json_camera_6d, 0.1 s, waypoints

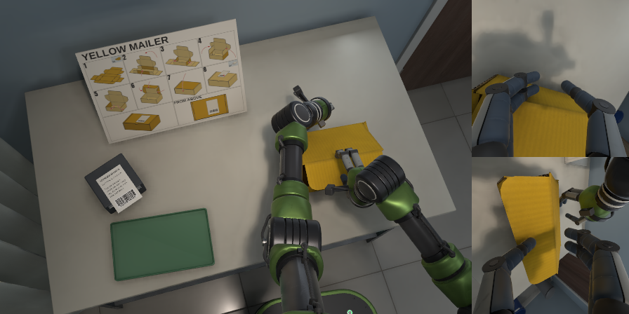R 269 25 1212, -14 -37 92, -14 -91 -39, 44, tips 0 -32 146, 12 30 147, -12 30 146. L 218 -106 1380, 11 8 99, 86 -51 -5, 33, tips 0 26 145, 12 -25 146, -12 -25 146. Base. Camera 2144, 1 -33 -94
{"right": {"position": [0.269, 0.025, 1.212], "rotation": [-0.981, 0.178, -0.074, -0.136, -0.911, -0.390], "gripper": 0.044, "thumb": [0.000, -0.032, 0.146], "index": [0.012, 0.030, 0.147], "middle": [-0.012, 0.030, 0.146]}, "left": {"position": [0.218, -0.106, 1.380], "rotation": [-0.505, -0.855, 0.122, 0.857, -0.514, -0.052], "gripper": 0.033, "thumb": [0.000, 0.026, 0.145], "index": [0.012, -0.025, 0.146], "middle": [-0.012, -0.025, 0.146]}, "base": [0.000, 0.000, 0.000]}

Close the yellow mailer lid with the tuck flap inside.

{"right": {"position": [0.267, 0.027, 1.230], "rotation": [-0.981, 0.177, -0.075, -0.135, -0.912, -0.388], "gripper": 0.045, "thumb": [0.000, -0.032, 0.146], "index": [0.012, 0.030, 0.147], "middle": [-0.012, 0.030, 0.146]}, "left": {"position": [0.217, -0.106, 1.381], "rotation": [-0.507, -0.854, 0.114, 0.856, -0.515, -0.054], "gripper": 0.033, "thumb": [0.000, 0.026, 0.145], "index": [0.012, -0.025, 0.146], "middle": [-0.012, -0.025, 0.146]}, "base": [0.000, 0.000, 0.000]}
